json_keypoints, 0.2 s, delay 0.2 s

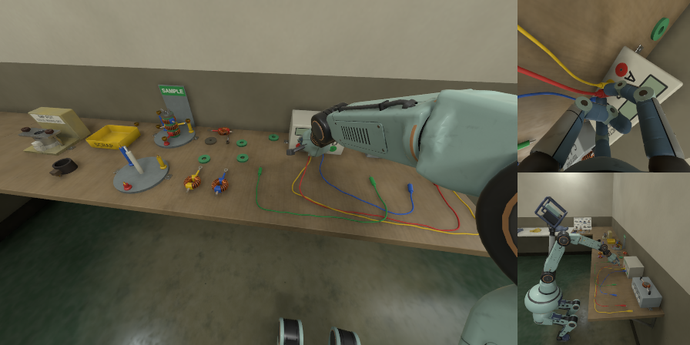R 643 115 888, 64 2 -76, 76 0 64, 18, tips 0 27 99, 11 3 142, -12 2 142. Base. Camera 100 223 1279, 70 11 -70, 15 -99 0
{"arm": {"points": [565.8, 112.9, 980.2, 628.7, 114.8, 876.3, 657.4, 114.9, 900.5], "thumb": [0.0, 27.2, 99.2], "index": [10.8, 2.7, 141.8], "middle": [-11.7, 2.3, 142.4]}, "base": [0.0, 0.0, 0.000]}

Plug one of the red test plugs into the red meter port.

{"arm": {"points": [566.8, 123.7, 966.3, 636.2, 126.7, 867.8, 653.5, 127.0, 882.6], "thumb": [0.0, 28.3, 100.0], "index": [-2.1, 0.2, 134.9], "middle": [1.2, -0.2, 135.6]}, "base": [0.2, 0.0, 0.000]}
